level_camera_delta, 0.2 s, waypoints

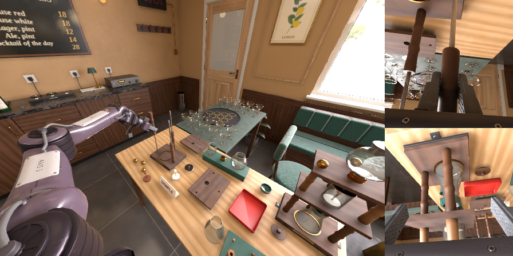R 627 485 116, -46 70 54, -77 -1 -64, 110. L -255 467 710, 46 70 54, -76 0 65, 22. Base. Head 30 33. Camera 697, 0 55 84, 100 0 0

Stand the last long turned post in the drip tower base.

R500500500 L500540500500500500479 B500500500 E500500
